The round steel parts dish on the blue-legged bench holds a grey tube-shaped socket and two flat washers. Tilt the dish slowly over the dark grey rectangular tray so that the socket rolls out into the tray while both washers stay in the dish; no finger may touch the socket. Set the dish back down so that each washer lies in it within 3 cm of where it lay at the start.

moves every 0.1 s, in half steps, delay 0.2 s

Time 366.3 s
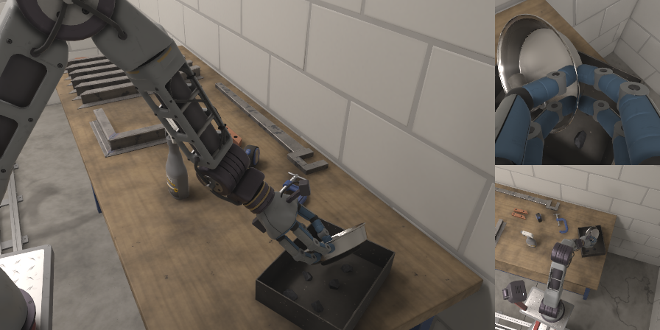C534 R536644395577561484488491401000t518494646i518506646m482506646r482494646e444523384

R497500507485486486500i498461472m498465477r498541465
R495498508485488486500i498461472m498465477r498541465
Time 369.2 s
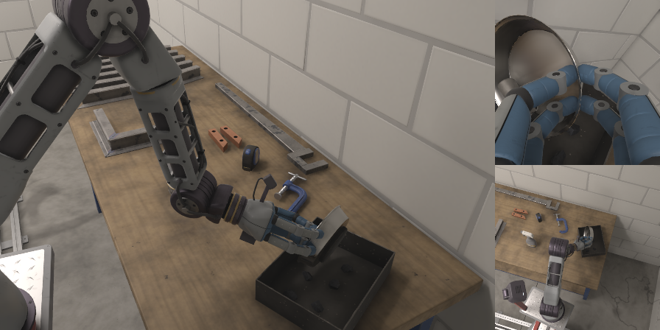C534 R531642400593531480494459409000t518494646i518506647m482507646r482495645e450532397

R499496503499500494500i497460471m497464477r498540466
R498496504497500495500i497460471m497464477r498540466
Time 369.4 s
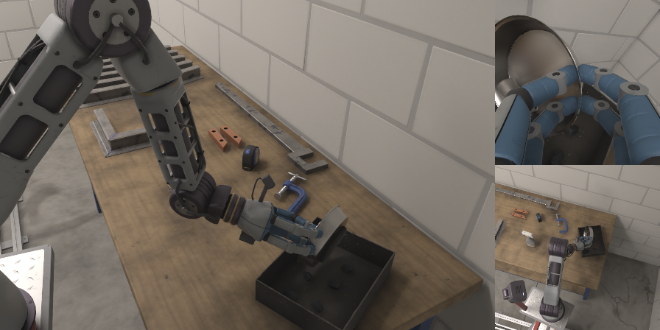C534 R531642400593529480493459409000t518494646i518506647m482507646r482495645e450533398

R498498504497500495500i497460471m497465477r498540466
R498498504499500494500i497460471m497465477r498540466
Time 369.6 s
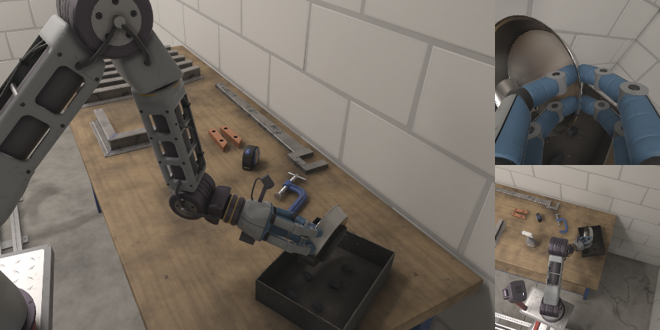C534 R531642400594528479492457410000t518494646i518506647m482506646r482495645e450534399

R498498504498500492500i497460471m497464478r498539467
R498498504498500492500i497460471m497464477r498539467
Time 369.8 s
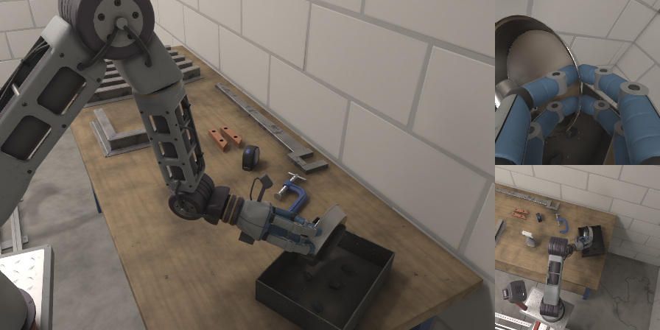C534 R531642401594526479492457410000t518494646i518506647m482507646r482495645e451535400

R498498504497500495500i497460471m497464477r498539467
R497496502497500495500i497460470m497464477r498539467
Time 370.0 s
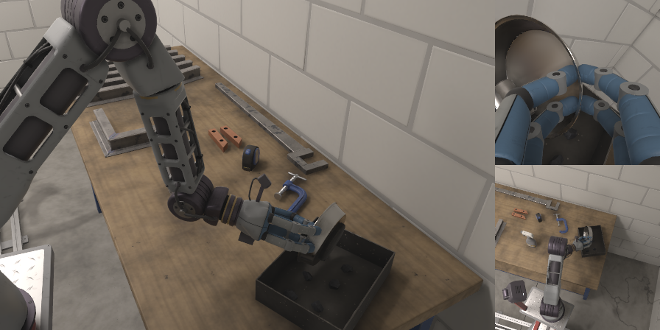C534 R531642401595523478491455411000t518494646i518506647m482507646r482495645e451536401

R497496502499500494500i497460470m497464477r498539467
R499498503499500494500i497460471m497464477r498539468
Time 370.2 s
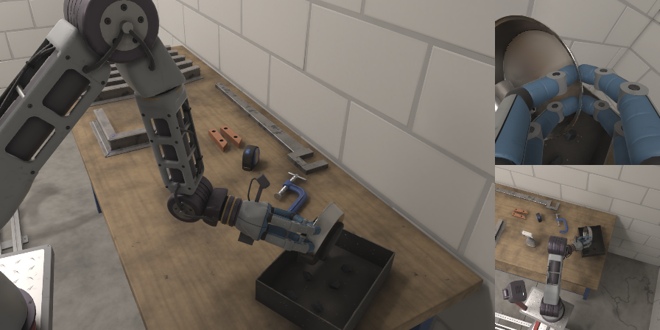C534 R531641402595521478490454412000t518494646i518507647m482507646r482495645e451536402

R499498503497500495500i497460471m497464477r498539468
R498500504497500495500i497460471m497464477r498539468
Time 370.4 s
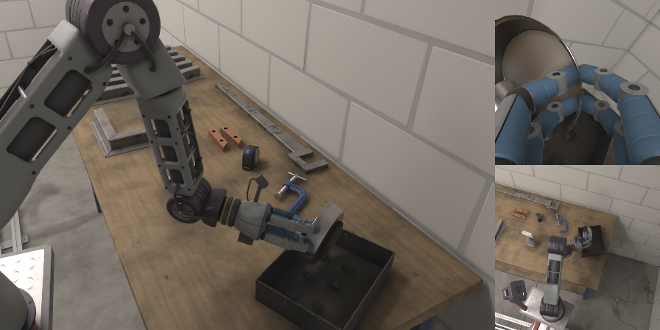C534 R531641402596519478489453412000t518495646i518507647m482507646r482495645e452537403

R497500502500500496500i497460470m497464477r498539468
R498498501500500496500i497460470m497464477r498539468
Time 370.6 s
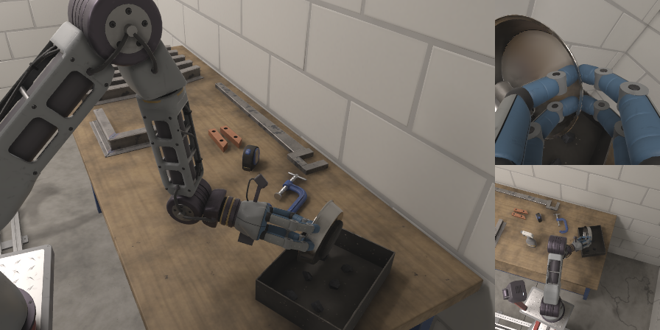C534 R530641402596518478489452413000t518495646i518507647m482507646r482495645e452538403

Ri497460470m497464477r498539468
Ri497459470m497464477r498539468
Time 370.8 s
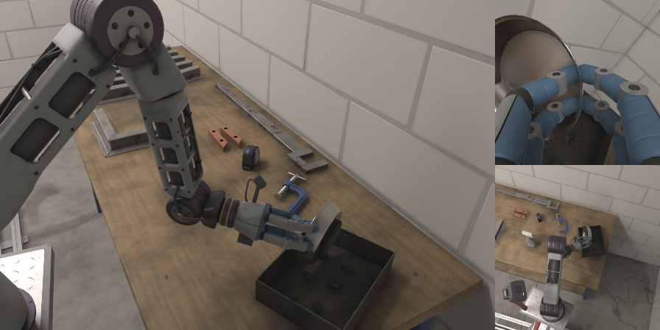C534 R530641402596517478488452413000t518495646i518507647m482507646r482495645e452539404

Ri497459470m497464477r498539468
Ri497459470m497464477r498539468
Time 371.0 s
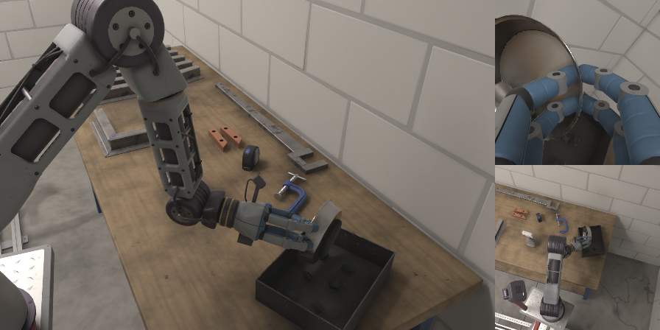C534 R530641402596516478488452413000t518495646i518507647m482507646r482495645e452539404

Ri497459470m497464477r498539468
Ri497459470m497464477r498539468
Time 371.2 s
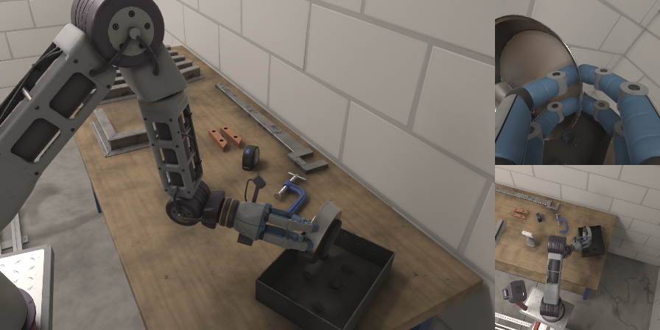C534 R530641402596516478488452413000t518495646i518507647m482507646r482495645e452539404

R501498502i497459470m497464477r498539468
R501498502501502497500i497459470m497464477r498539468
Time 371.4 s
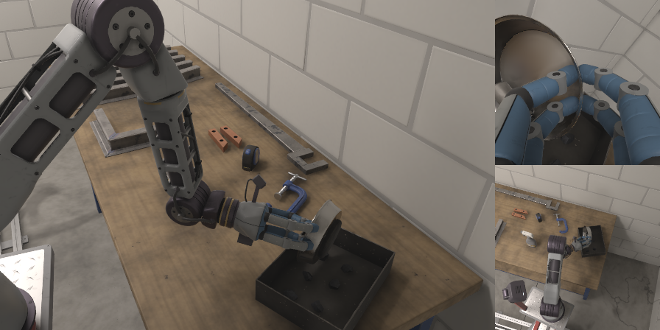C534 R530641402596516478488452413000t518495646i518507647m482507646r482495645e452539404

R501500502501504497500i497459469m497464476r498539468
R501500502501506497500i497459469m497464476r498539468
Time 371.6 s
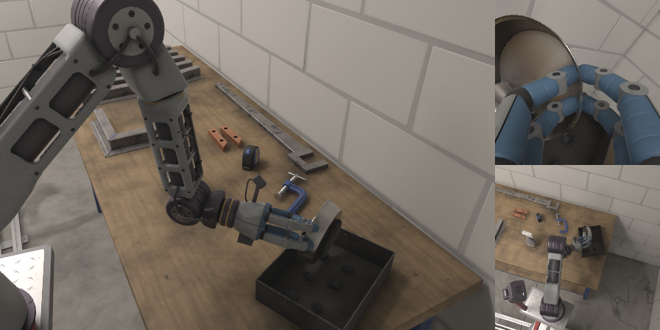C534 R530641402596516477487451414000t518495646i518507647m482507646r482495645e453539404

R502498503501508497500i497459469m497464476r498539468
R502498503500508496500i497459469m497464476r497539468
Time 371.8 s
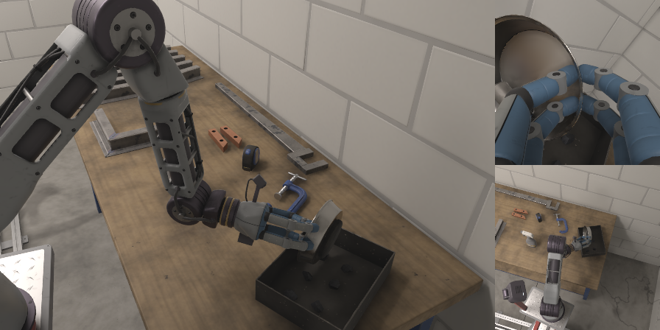C534 R530641402596516475485451414000t518495646i518507647m482507646r482495645e453540405

R502498503498506497500i497459469m497464476r497538468
R500498504498506497500i497459469m497464476r497538468
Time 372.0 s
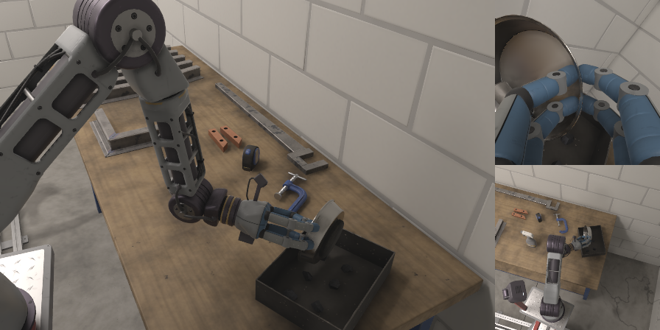C534 R531641403595514471482451415000t518495646i518507647m482507646r482495645e453541406

Ri497459470m497464477r497538469
R499498503501502497500i497459469m497464477r497538469
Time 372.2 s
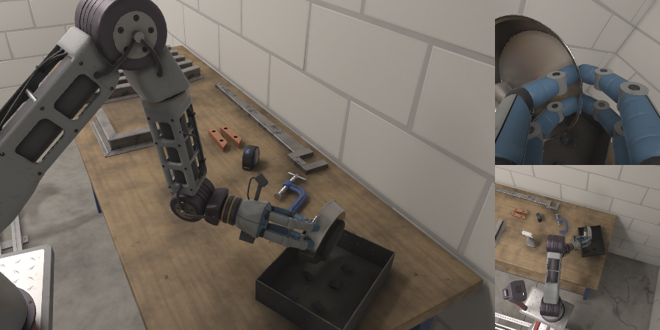C534 R531641403594513470480450416000t518495646i518507647m482507646r482495645e453541408

Ri497459469m497464477r497538469
R498498501501500497500i497459469m497464477r497538469
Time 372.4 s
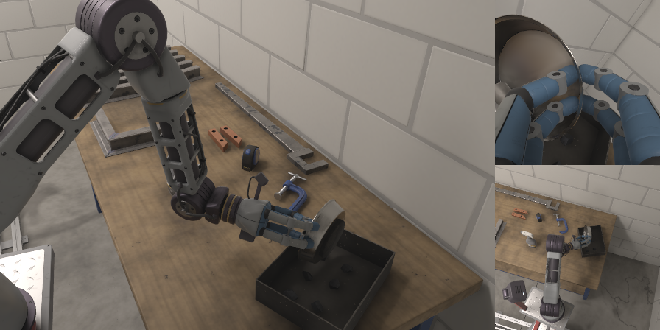C534 R531641403594513469479450416000t518495646i518507647m482507646r482495645e452542408

Ri497459469m497464477r497538469
R500500500501500497500i497459469m497464476r497538469
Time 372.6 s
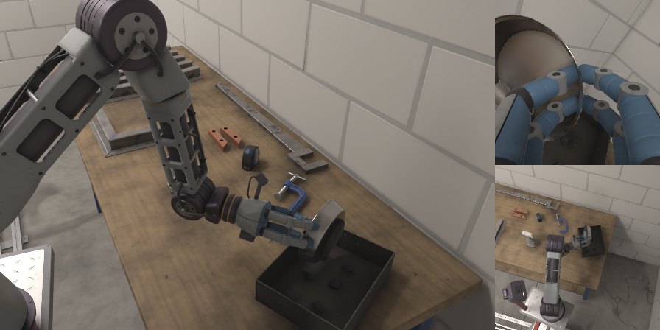C534 R531641403594513469479450416000t518495646i518507647m482507646r482495645e452542408

Ri497459469m497464476r497538469
Ri497459469m497464476r497538469
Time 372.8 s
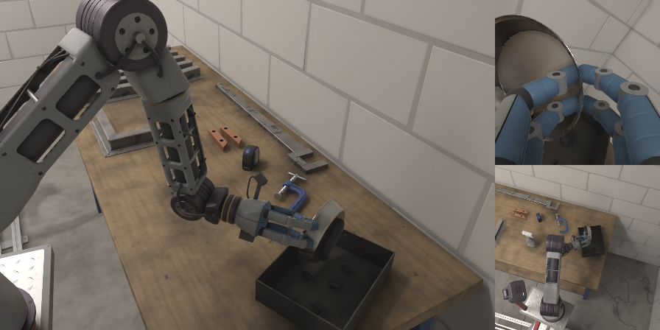C534 R531641403594512469479450416000t518495646i518507647m482507646r482495645e453542408

Ri497459469m497464476r497538469
Ri497459469m497464476r497538469
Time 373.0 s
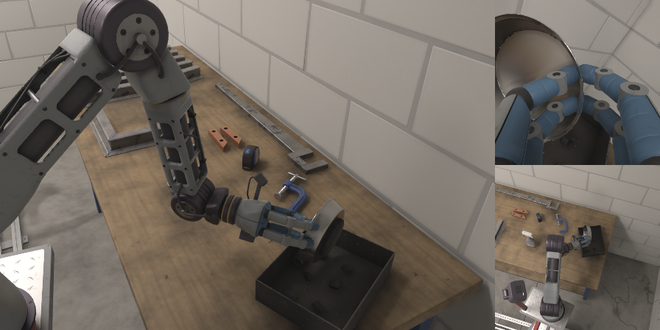C534 R531641403594512469479450416000t518495646i518507647m482507646r482495645e453542408

Ri497459469m497464476r497538469
Ri497459468m497464476r497538469
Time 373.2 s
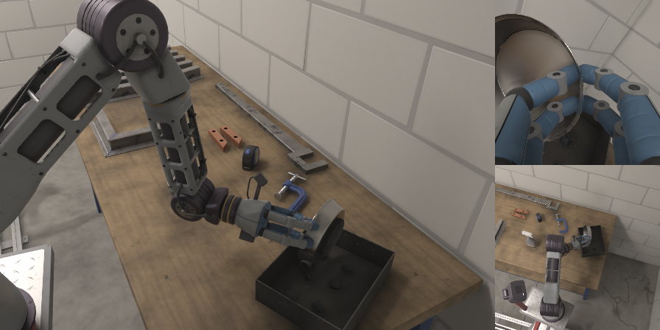C534 R531641403594512469479450416000t518495646i518507647m482507646r482495645e453542408

Ri497459468m497464476r497538469
Ri497459468m497464476r497538469
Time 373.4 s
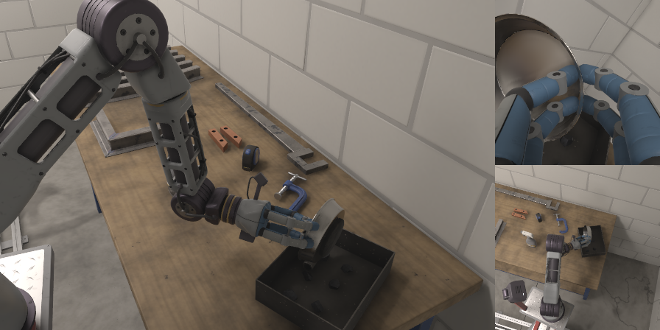C534 R531641403594512469479450416000t518495646i518507647m482507646r482495645e453542408

Ri497459468m497464476r497538469
Ri497459468m497464476r497538469
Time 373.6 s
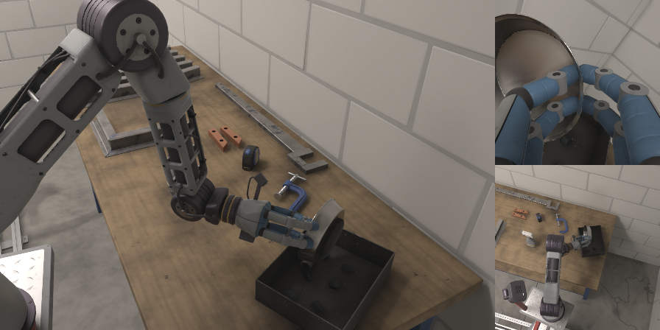C534 R531641403594512469479450416000t518495646i518507647m482507646r482495645e453542408

Ri497459468m497464476r497538469
Ri497459468m497464476r497538469
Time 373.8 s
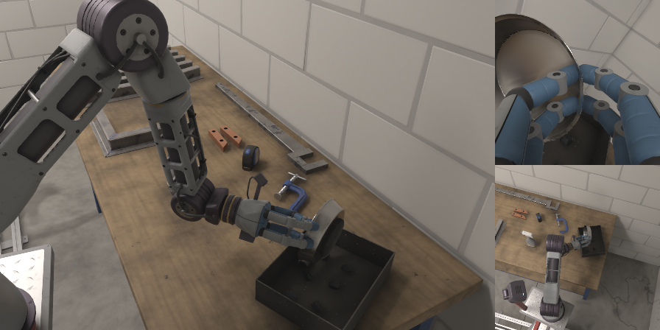C534 R531641403594512469479450416000t518495646i518507647m482507646r482495645e453542408

Ri497458468m497464476r497538469
Ri497458468m497464476r497538469
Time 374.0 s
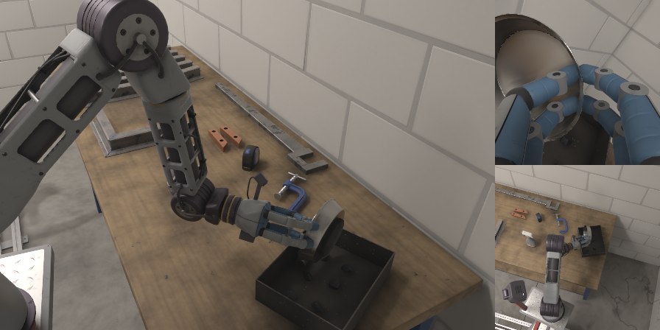C534 R531641403594512469479450416000t518495646i518507647m482507646r482495645e453542408

Ri497458468m497464476r497538470
Ri497458468m497464476r497538470
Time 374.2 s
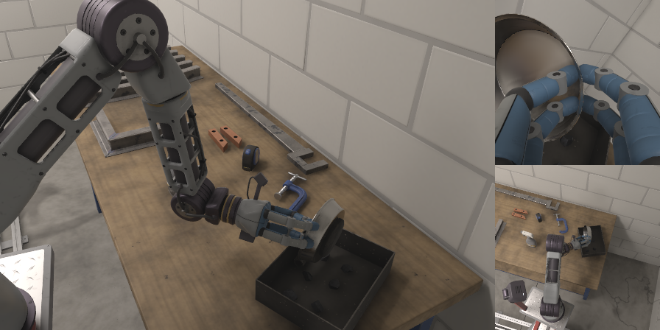C534 R531641403594512469479450416000t518495646i518507647m482507646r482495645e453542408

Ri497458468m497464476r497538470
Ri497458468m497464476r497538470
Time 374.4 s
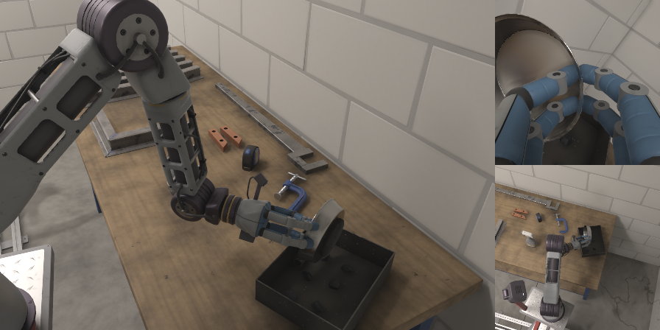C534 R531641403594512469479450416000t518495646i518507647m482507646r482495645e453542408

Ri497458468m497464476r497538470
Ri497458468m497464476r497538470
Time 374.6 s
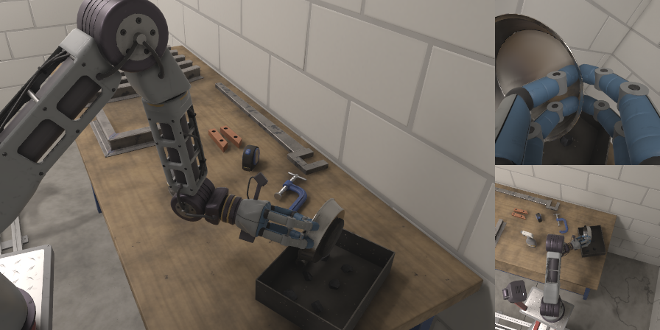C534 R531641403594512469479450416000t518495646i518507647m482507646r482495645e453542408

Ri497458468m497464476r497538470
Ri497458468m497463476r497538470
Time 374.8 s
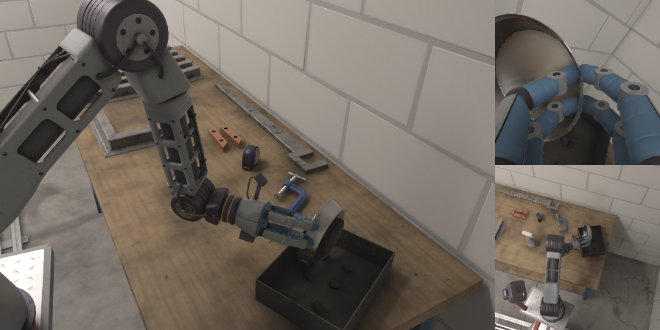C534 R531641403594512469479450416000t518495646i518507647m482507646r482495645e453542408

Ri497458468m497463476r497538470
Rt502530479i497458467m497464476r497538470
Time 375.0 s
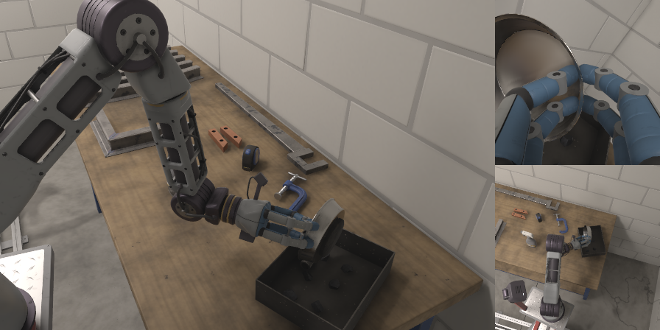C534 R531641403594512469479450416000t518495646i518507647m482507646r482495645e453542408

Ri497458467m497464476r497538470
Ri497458467m497463476r497538470
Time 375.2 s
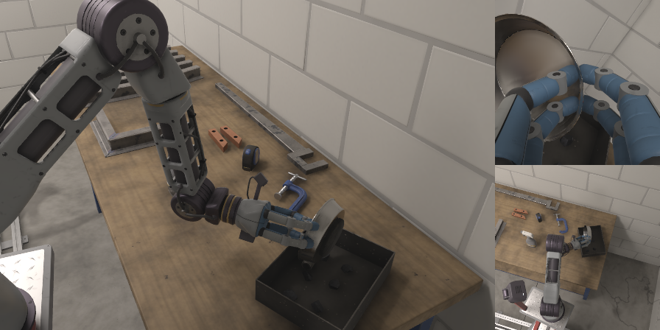C534 R531641403594512469479450416000t518495646i518507647m482507646r482495645e453542408

Ri497458467m497463476r497538470
Ri497458467m497463476r497538470
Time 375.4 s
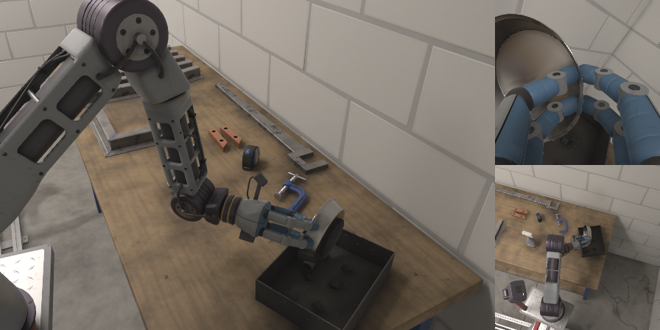C534 R531641403594512469479450416000t518495646i518507647m482507646r482495645e453542408

R500498500i497458468m497463476r497538471
R502498499504500502500i497458468m497463476r497538471
R504498495506498506500i497458468m497463476r497538471
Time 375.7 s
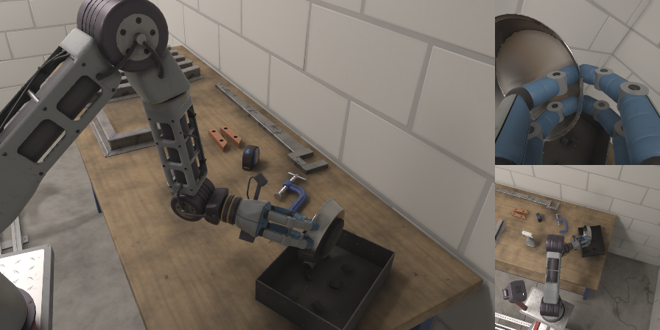C534 R531641403594512469479450416000t518495646i518507647m482507646r482495645e453542408

R508498490509498511500i497458468m497463476r497538471
R512500488511498514500i497458467m497463476r497538471
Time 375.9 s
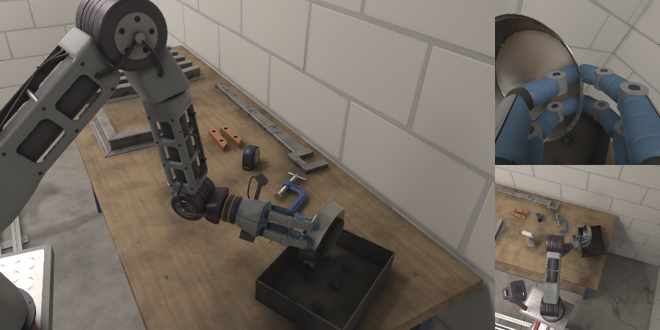C534 R531641403594516470481451415000t518495646i518507647m482507646r482495645e452541407

R512502488513496518500i497458467m497463476r497538471
R514502485517498520500t502529480i497458467m497463476r497538471
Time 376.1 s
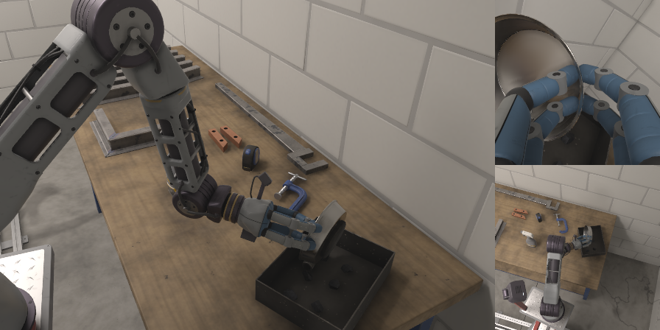C534 R533642401593523471484454413000t518495646i518507647m482507646r482495645e451538404

R514502485521502523500i497458467m497463476r497538471
R514502485523506523500i497458467m497463476r497538471
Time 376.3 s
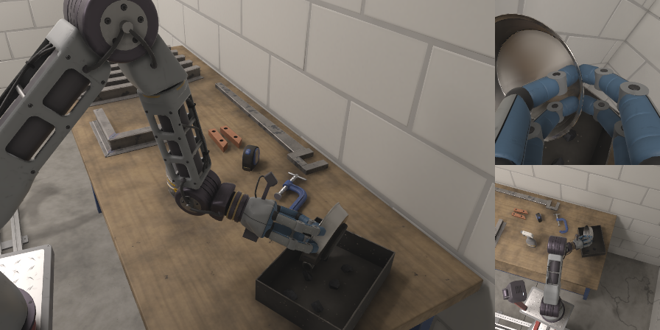C534 R534642400591532473488458410000t518495646i518507647m482507646r482495645e450534400

R511502487525512522500i497458467m497463476r497538471
R509500488527518521500i497458467m497463476r497538471
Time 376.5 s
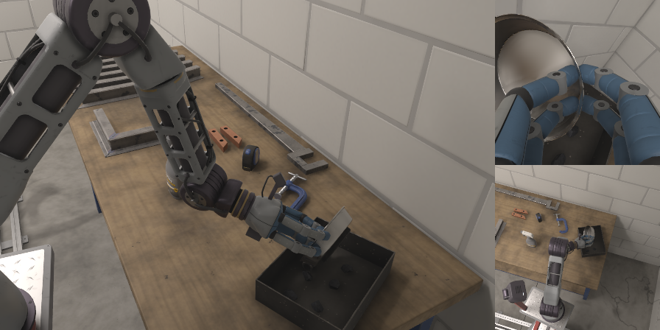C534 R535643398587542474489465407000t518495646i518507647m482507646r482495645e449531396

R507498491527520521500i497458467m497463476r497538471
R502494492527522518500i497458467m497463476r497537471
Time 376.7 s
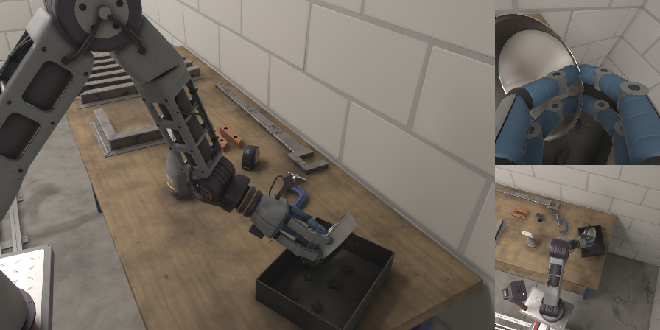C534 R536644397582549473486471405000t518495646i518507647m482507646r482495645e447528393

R500496496526524517500i497458467m497463476r497537471
R496496498527524514500i497458467m497463476r497537471
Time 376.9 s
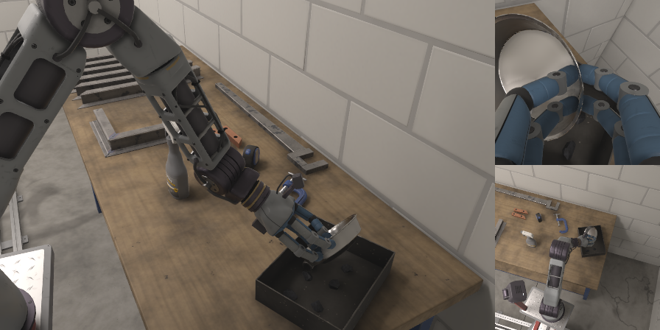C534 R536644396576558471480479404000t518495646i518507647m482507646r482495645e446526390

R493498500528524511500i497458467m497463476r497537471
R489496502527526510500i497458467m497464476r497538471
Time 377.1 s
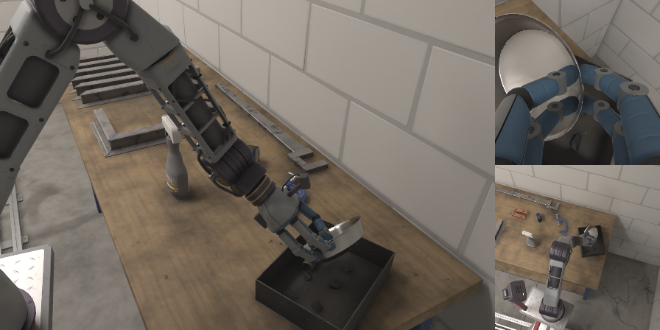C534 R536644395569567471470489405000t518495646i518507647m482507646r482495645e445525389

R487496506527526510500i497458467m497464476r497538471
R484494508527526510500i497458467m497463476r497538471
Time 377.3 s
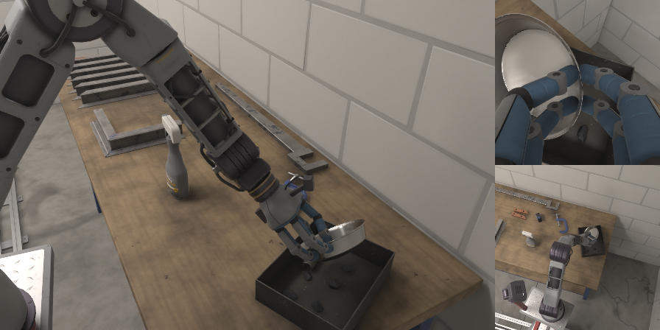C534 R535644396564571471463495407000t518495646i518507647m482507646r482495645e444524387

R480492510527528507500i497458467m497464476r497538471
R478492513526528505500i497458467m497464476r497538471
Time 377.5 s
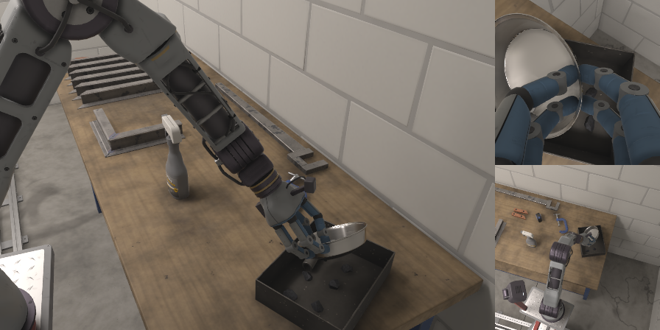C534 R533643396559576472454502411000t518495646i518507647m482507646r482495645e443523386

R472494515525528503500i497458467m497464476r497538471
R469494519526528501500i497458466m497464476r497538470
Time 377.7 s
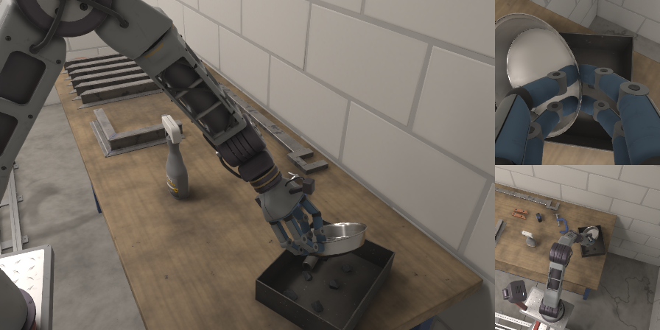C534 R529643398553580474443511419000t518495646i518507647m482506646r482494645e441522386

R466494521526528501500i497458466m497464476r497538470
R464494522525530499500i497458467m497464476r497538470
